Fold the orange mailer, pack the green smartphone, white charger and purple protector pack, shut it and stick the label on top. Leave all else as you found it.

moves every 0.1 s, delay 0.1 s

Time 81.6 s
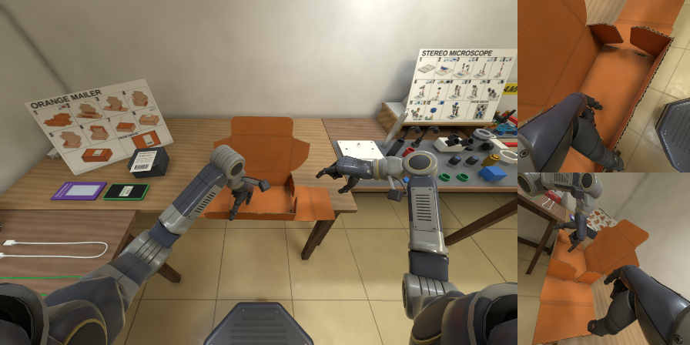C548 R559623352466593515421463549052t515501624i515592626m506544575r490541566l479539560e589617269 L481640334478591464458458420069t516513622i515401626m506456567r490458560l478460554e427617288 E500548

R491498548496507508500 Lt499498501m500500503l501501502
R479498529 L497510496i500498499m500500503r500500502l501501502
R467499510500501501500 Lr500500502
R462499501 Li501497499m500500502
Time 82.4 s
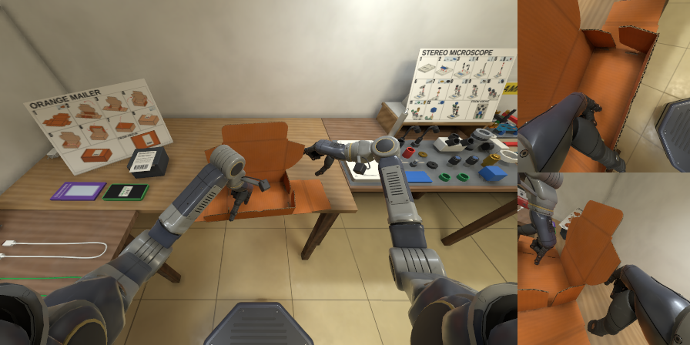C548 R542621365457589514430457557052t515501624i514591626m506544575r490541566l479539560e584616275 L481640334477590463459457420069t518515622i512405626m506456571r490459563l478461557e427617288 E500548

R496498479 Lr500499498
R496498479i502501499e501507486
R497498482 Lm500500499
R497499492
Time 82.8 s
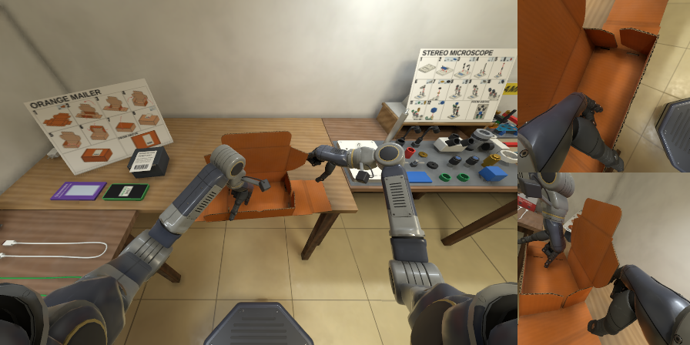C548 R541620358458589514430458557052t515501624i515591625m506544575r490541566l479539560e584619269 L481640334478590463458457420066t515512623i513407627m506456569r490458561l478460555e428617288 E500548

R498500503i501501500
R498501508
R498500508
R499500508i500500501
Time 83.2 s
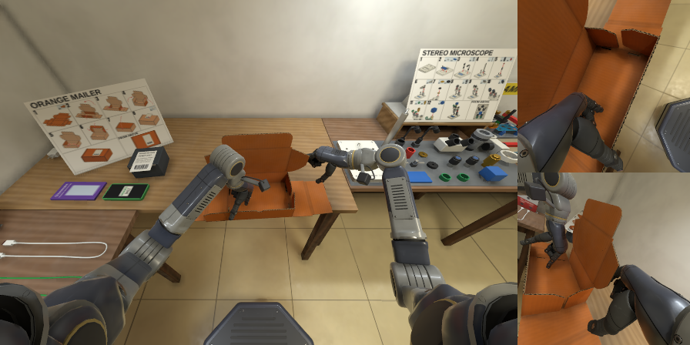C548 R541620359458590513429458557052t515501624i516593625m506544575r490541566l479539560e584618271 L481640334478590463458457420066t515513623i514407627m506456568r490458561l478460555e428617288 E500548

R499501509
R501501509
R504501509
R511502509
